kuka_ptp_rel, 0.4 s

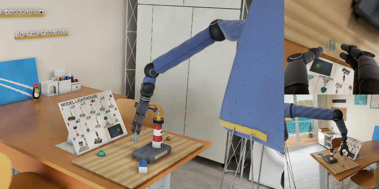R joints 88 30 -123 80 -45 -1 23, 894 -205 94, 17 10 -98, -50 87 1, 53, tips 0 -38 176, 15 38 178, -15 38 178. Torso joints 860. Base. Camera -432 1226 834, 65 -71 -26, -73 -68 4

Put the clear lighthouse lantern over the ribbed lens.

PTP_REL {A1 -0.12, A2 -0.16, A3 0.02, A4 -0.31, A5 0.03, A6 0.09, A7 -0.08}
GRIP(53.7)
SET_base({forward 0.0, left 0.1, turn_left 0.05})
